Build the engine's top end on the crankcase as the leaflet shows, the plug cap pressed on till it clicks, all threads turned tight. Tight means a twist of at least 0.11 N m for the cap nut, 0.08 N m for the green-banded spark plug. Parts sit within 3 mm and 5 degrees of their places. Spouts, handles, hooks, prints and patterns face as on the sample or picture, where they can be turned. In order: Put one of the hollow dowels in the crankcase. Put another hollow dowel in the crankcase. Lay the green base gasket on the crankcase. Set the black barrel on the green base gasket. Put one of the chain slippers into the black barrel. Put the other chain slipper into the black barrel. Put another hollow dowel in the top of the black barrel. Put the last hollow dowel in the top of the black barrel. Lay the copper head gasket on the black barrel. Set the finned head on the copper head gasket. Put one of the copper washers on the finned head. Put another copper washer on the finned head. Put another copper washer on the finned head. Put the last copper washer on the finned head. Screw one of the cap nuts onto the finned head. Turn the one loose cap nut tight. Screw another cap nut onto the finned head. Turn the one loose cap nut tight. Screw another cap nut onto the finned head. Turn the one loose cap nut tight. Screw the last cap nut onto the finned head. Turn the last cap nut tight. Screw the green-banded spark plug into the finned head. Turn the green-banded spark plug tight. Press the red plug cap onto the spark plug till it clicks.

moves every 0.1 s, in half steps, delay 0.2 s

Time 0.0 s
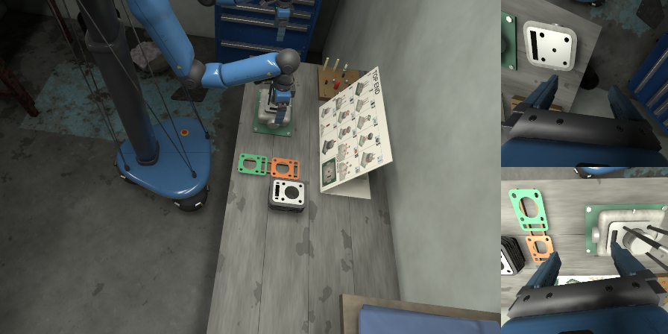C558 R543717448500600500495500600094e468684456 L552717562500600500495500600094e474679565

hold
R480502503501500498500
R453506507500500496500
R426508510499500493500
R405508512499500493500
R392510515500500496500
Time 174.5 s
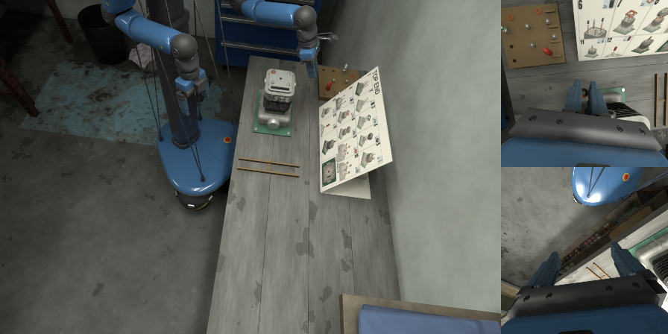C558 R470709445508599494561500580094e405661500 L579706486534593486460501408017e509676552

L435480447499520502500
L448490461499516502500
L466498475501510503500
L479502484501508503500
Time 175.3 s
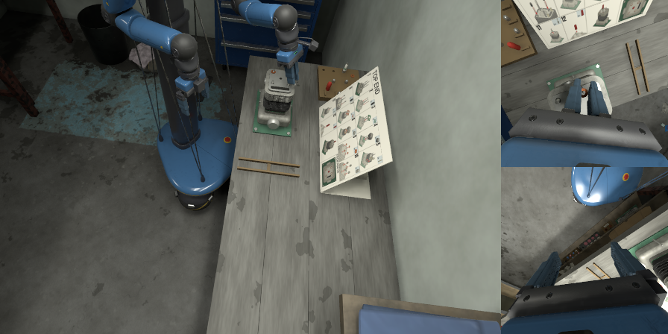C558 R470709445508599494561500580094e405661500 L557700470528594480441500419017e511676548

hold
hold
L500508500
L500514500
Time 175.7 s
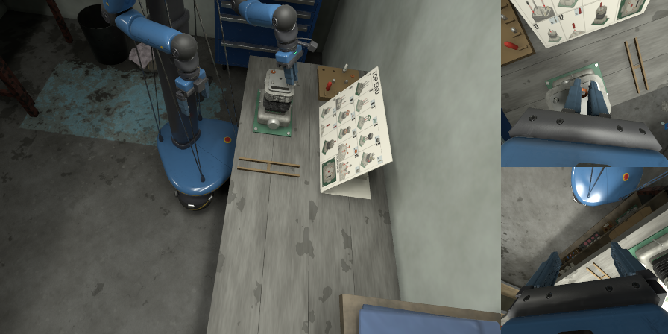C558 R470709445508599494561500580094e405661500 L557700469527594480440500420017e510676549

L500516500
L500512500
hold
hold
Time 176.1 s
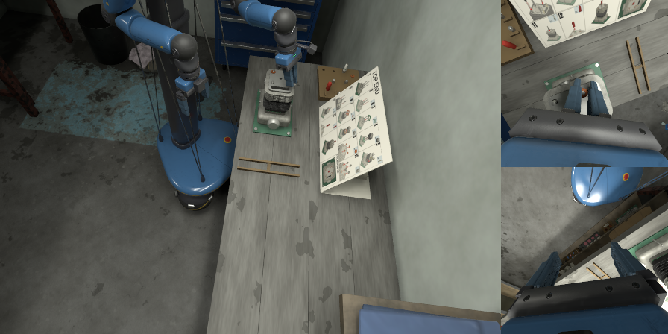C558 R470709445508599494561500580094e405661500 L557703469527594480440500420017e510676549

L500500500
hold
L500502500
L500508500
L500512500500500500510
L500508500500500500508
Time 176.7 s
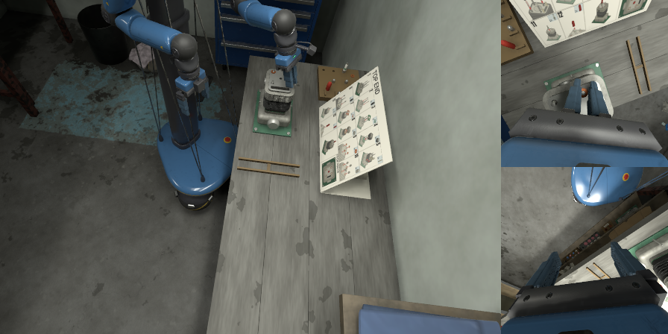C558 R470709445508599494561500580094e405661500 L557704469527594480440500420017e510676550

hold
hold
hold
hold
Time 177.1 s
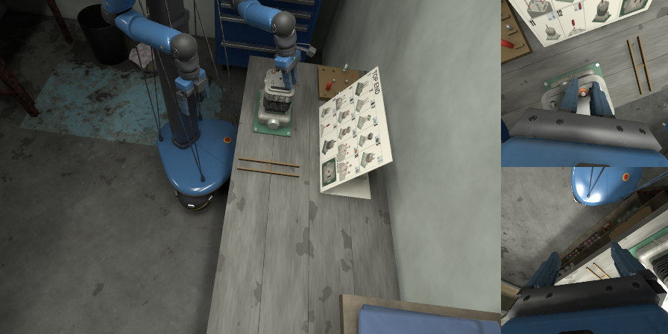C558 R470709445508599494561500580094e405661500 L557705469527594480440500420025e510676550

L518484501499492497504
L542472502497486496500
L571484511497480494500
L593506525496474491500
L597522539497476494500
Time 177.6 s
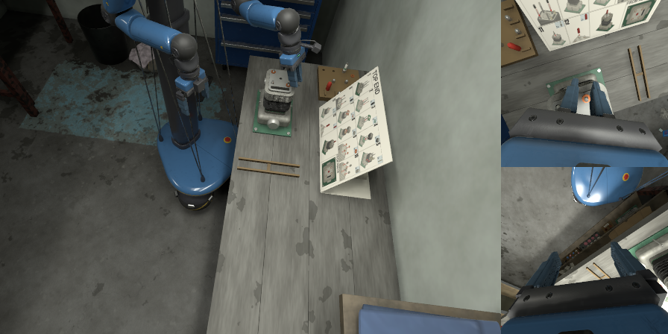C558 R470709445508599494561500580094e405661500 L563702470531593481446500416025e511676548

L593532547497478496500
L590538553498480499500
L586542555498482499500
L582544555498484499500
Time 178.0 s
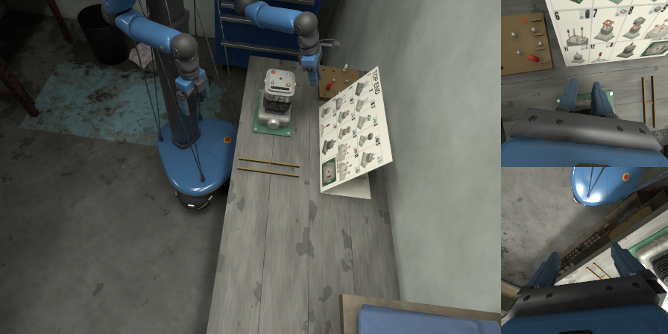C558 R470709445508599494561500580094e405661500 L584707478537592485462500407029e513676547

L582544555500484500500
L584544554500482500500
L585544553500482500500
L584544550500482500500
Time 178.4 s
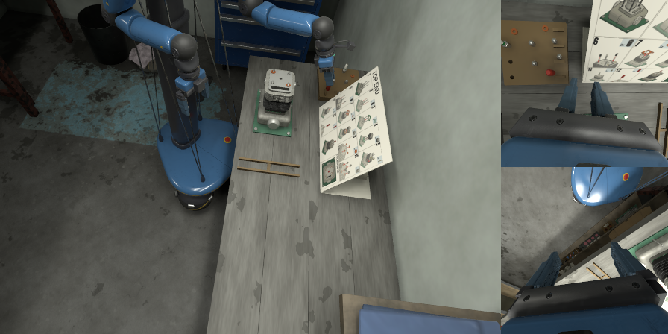C558 R470709445508599494561500580094e405661500 L602717490538592489474499403029e517675546

L585544548500482500500
L588544547502480501500
L587544545501478503500
L587546540501478503500
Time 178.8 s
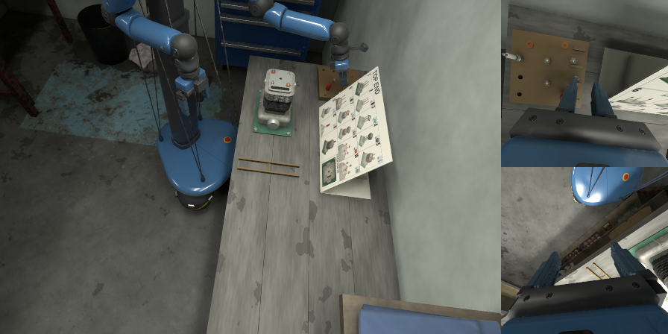C558 R470709445508599494561500580094e405661500 L621727501538592494488498401029e527674543

L585546536501478503500
L568540530501480503500
L548532521503484504500
L532522513501490503500
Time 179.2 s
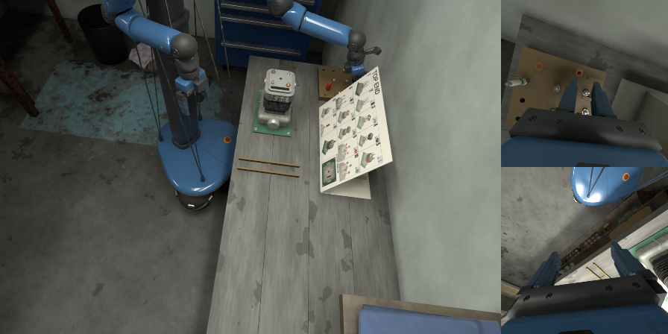C558 R470709445508599494561500580094e405661500 L640737509536593501505499400029e544667538

L521514507500494500500
L511510506500496500500
L505504503502496501500
L502502501
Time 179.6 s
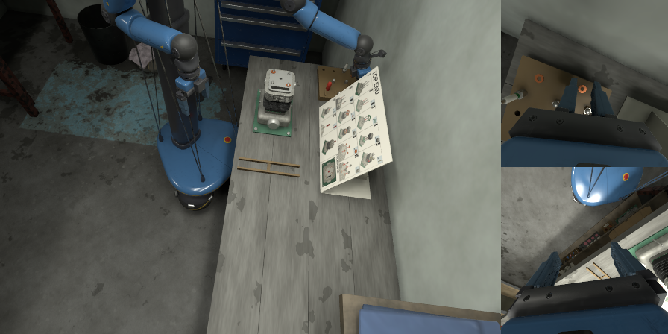C558 R470709445508599494561500580094e405661500 L647742512534594504512500401029e555661536

L503500499500500500500
hold
hold
L497514501
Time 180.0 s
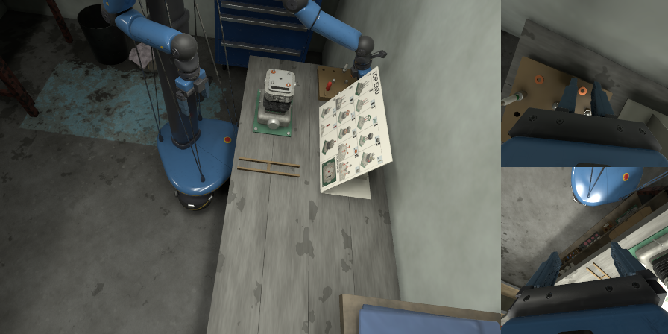C558 R470709445508599494561500580094e405661500 L647742512534594505513500401029e557660535

L497526501
L498526499
L500518500
hold
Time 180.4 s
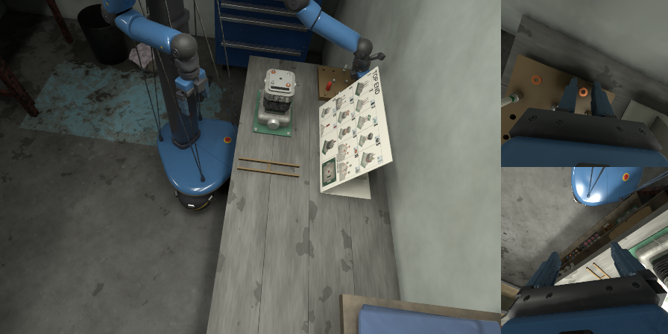C558 R470709445508599494561500580094e405661500 L647746512534594505513500401029e558659535

hold
L499502502500500500472
hold
hold
hold
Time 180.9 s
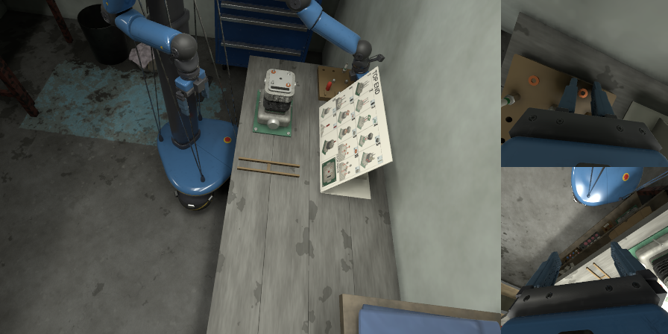C558 R470709445508599494561500579094e405661500 L647747512534594505513500401029e559658534

hold
hold
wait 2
L493480496500502500500
L481456492500506500500
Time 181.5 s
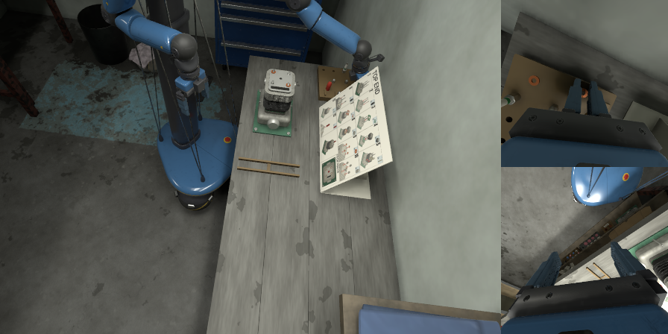C558 R470709445508599494561500580094e405661500 L647747512534594505513500401016e559658534

L456442481500512500500
L429440471500518500500
L415440464500520500500
L412442462502520501500
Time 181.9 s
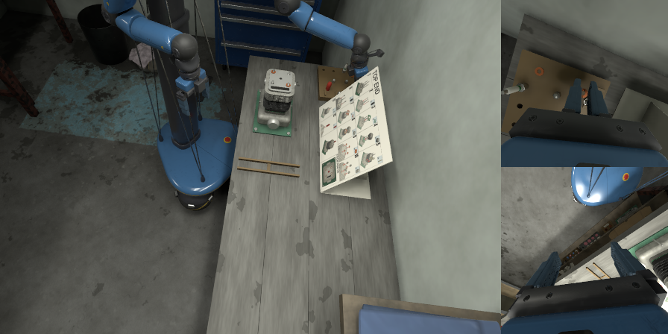C558 R470709445508599494561500579094e405661500 L640738509534594502507500400016e550664536

L410444461502520501500
L410448461499520502500
L410448461499518502500
L409448462500518500500
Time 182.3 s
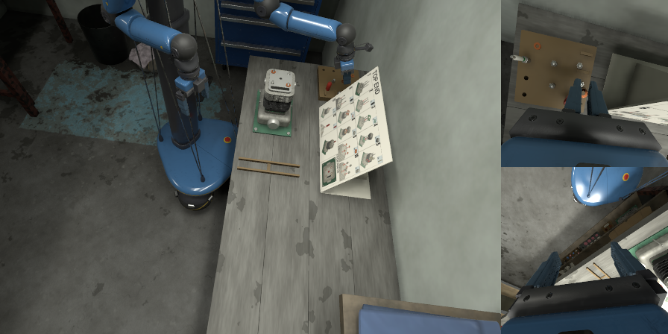C558 R470709445508599494561500580094e405661500 L621725501535594498492501400016e532672540

L407450462500518500500
L405450461499518502500
L406452459501518503500
L406456459501518503500
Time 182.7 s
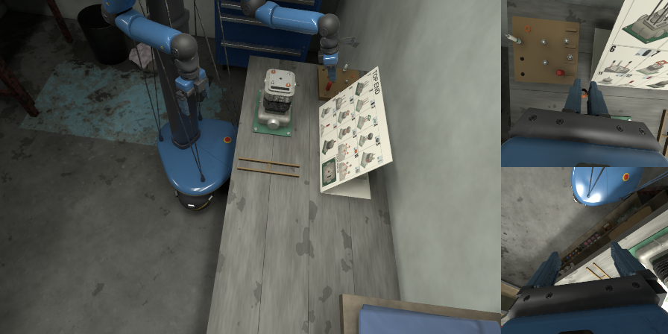C558 R470709445508599494561500580094e405661500 L601714493534594493478501402016e520675545

L405458461499518502500
L404460460499520502500
L399466460499520502500
L399470460499520502500
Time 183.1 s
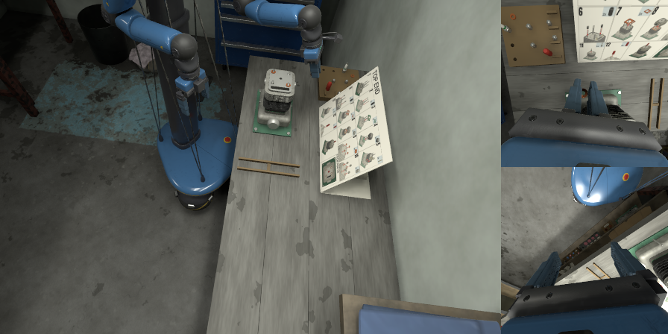C558 R470709445508599494561500580094e405661500 L580704485532594489465501406016e512676548

L396478460499520502500
L396486460499520502500
L411496466499520502500
L431504472499518502500
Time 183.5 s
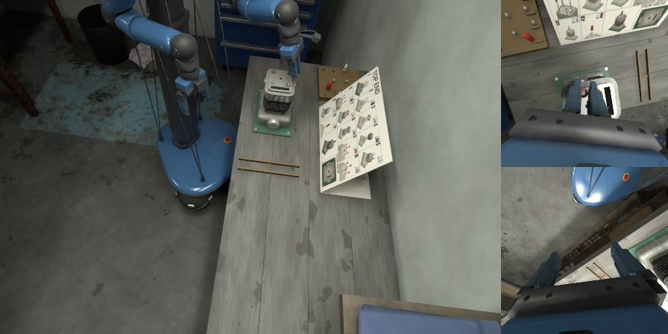C558 R470709445508599494561500580094e405661500 L557699477530594484452500412016e509676552

L451506481499512502500
L470506488500508500500
L481506492500506500500
L488504496
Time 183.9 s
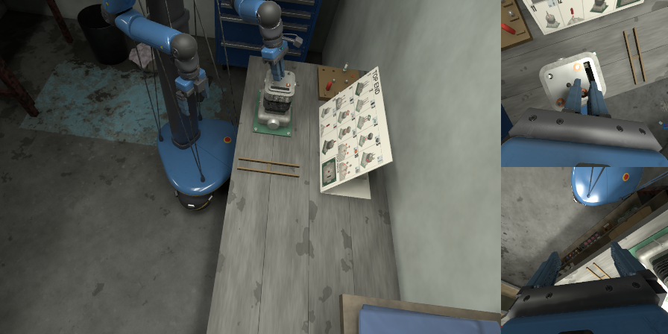C558 R470709445508599494561500580094e405661500 L544699472528594480442500418016e508676554

L495502497
hold
hold
hold
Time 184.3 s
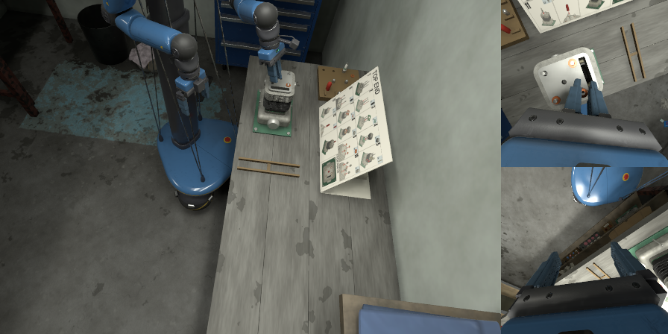C558 R470709445508599494561500580094e405661500 L542700471527594480441500420016e508676554

L499508502
L499516502
L500516500
L500512500
hold
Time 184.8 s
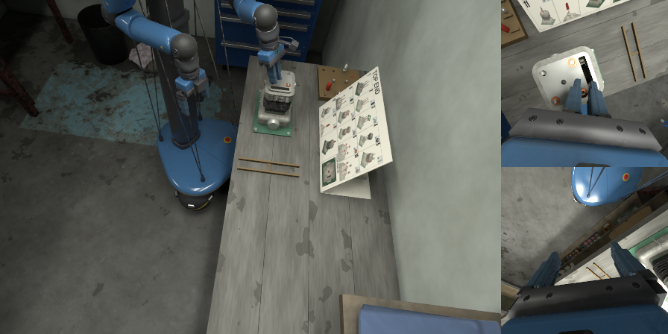C558 R470709445508599494561500580094e405661500 L542702471527594480441500420016e508676555

hold
hold
L500506500
L500512500500500500510
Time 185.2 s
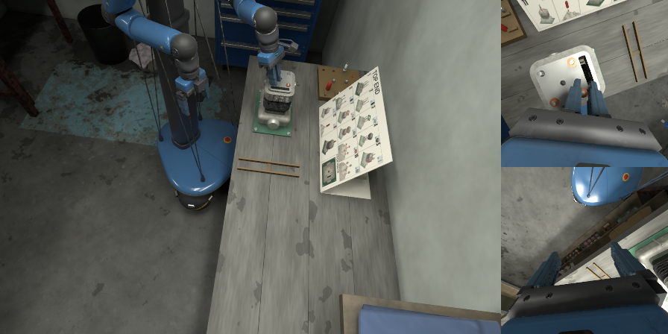C558 R470709445508599494561500580094e405661500 L542703471528594480441500420016e508676556

L500508500500500500509
hold
hold
hold
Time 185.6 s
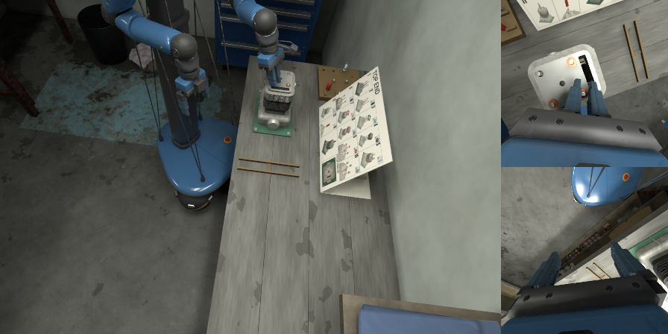C558 R470709445508599494561500580094e405661500 L542705471527594480441500420016e508676556

L500500500
hold
hold
L512482502496492503503
L529468504492480507500
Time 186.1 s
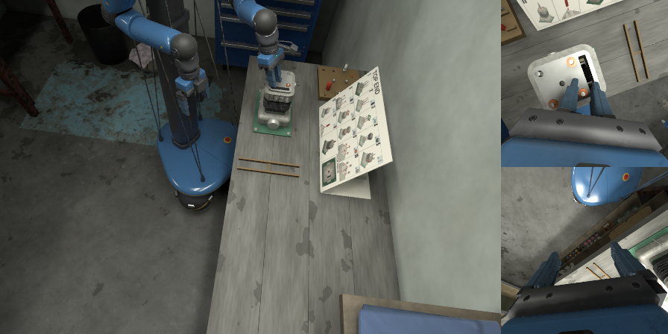C558 R470709445508599494561500580094e405661500 L542705471527594480441500420025e508676556

L551470511490464510500
L568480521489452512500
L577492530489446512500
L581502539492442511500
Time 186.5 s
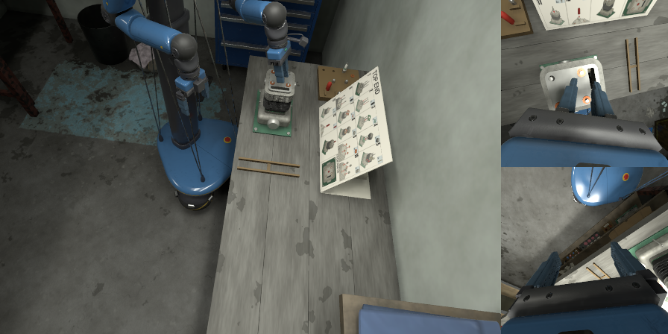C558 R470709445508599494561500580094e405661500 L550700473526594480458492410028e508676554

L581512548496440512500
L583518553498438512500
L581526557498438512500
L582532560499438515500
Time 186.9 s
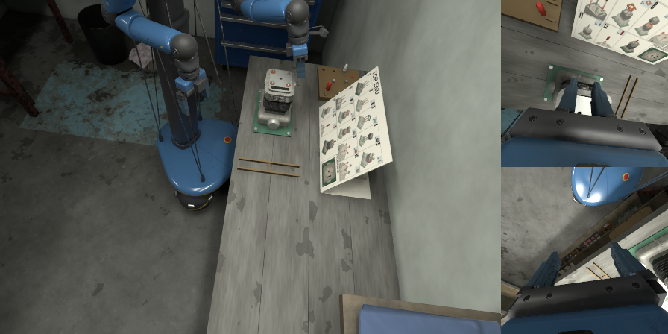C558 R470709445508599494561500580094e405661500 L568701482524596485502484401028e510676550

L582536560499438515500
L579542560498438517500
L576544561496440516500
L575544559494440515500
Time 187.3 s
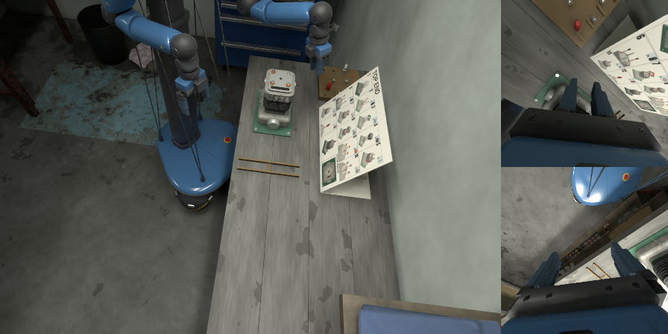C558 R470709445508599494561500580094e405661500 L586708494517598494549486414028e516675546

L574546556492440514500
L575546554490440515500
L576544552488440514500
L577544551487440511500
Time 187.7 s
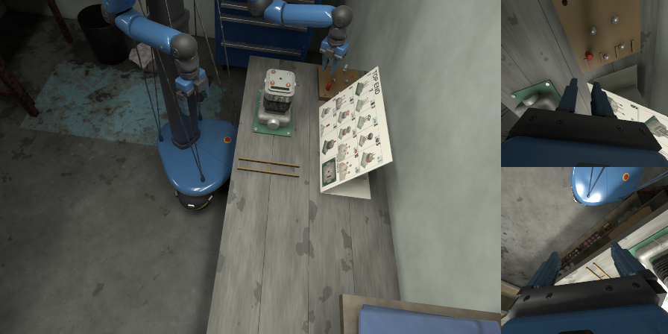C558 R470709445508599494561500580094e405661500 L603719507507600494584491446028e526674544

L578544549486440509500
L577542546486440506500
L576540545483440502500
L575538542484440500500
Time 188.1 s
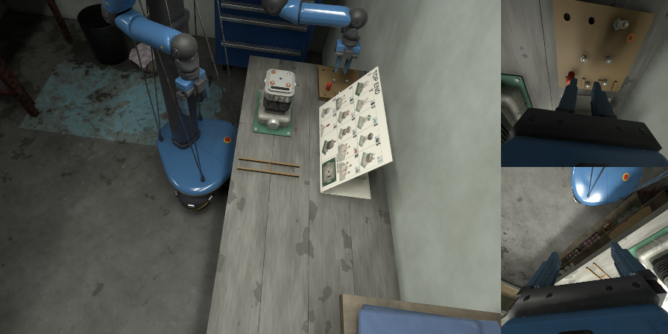C558 R470709445508599494561500580094e405661500 L620729518502599486599496490028e539670545

L571536541485440499500
L567534536484442496500
L553530528487452495500
L537522520491464495500
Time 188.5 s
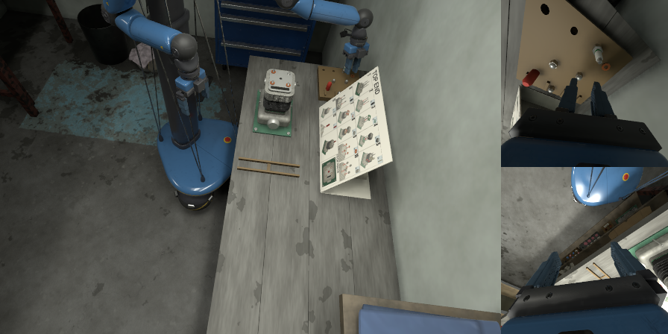C558 R470709445508599494561500580094e405661500 L637737527510596476593499536028e551665548

L523514512496476495500
L514510508497486496500
L510506503496492498500
L506502501498494499500
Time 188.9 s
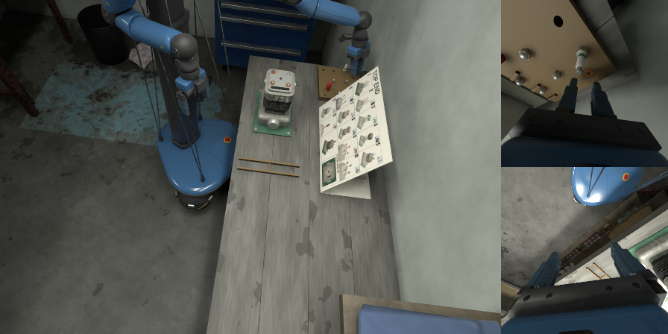C558 R470709445508599494561500580094e405661500 L644742532519594473581500558028e557662550

hold
hold
L498514499
L497526501
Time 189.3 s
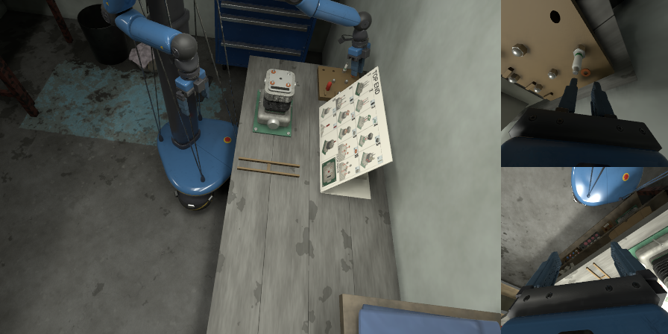C558 R470709445508599494561500580094e405661500 L645742532521594473579500561028e558662551

L498526499
L500518500
L500508500
L497504501500500500472
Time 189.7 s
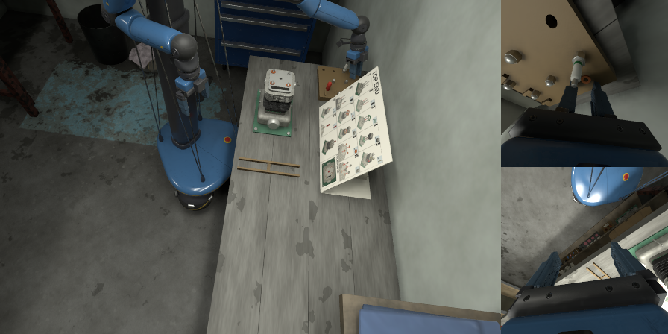C558 R470709445508599494561500580094e405661500 L645747532520594473579500561028e559660551

hold
hold
hold
hold
